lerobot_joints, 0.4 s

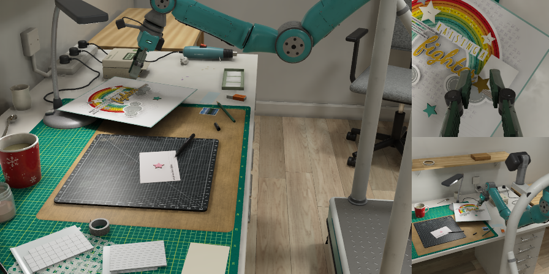R joints 1 40 73 8 -88 163, 1094 18 841, 41 13 -90, 30 -95 0, 25. Camera 712 1448 1344, 10 -89 -45, -99 -11 0
{"j1.pos": 1.0, "j2.pos": 39.5, "j3.pos": 72.6, "j4.pos": 8.1, "j5.pos": -87.7, "j6.pos": 162.8, "grip.pos": 26}

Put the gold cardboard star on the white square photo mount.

{"j1.pos": 2.5, "j2.pos": 40.5, "j3.pos": 67.0, "j4.pos": 8.0, "j5.pos": -83.1, "j6.pos": 162.3, "grip.pos": 25}
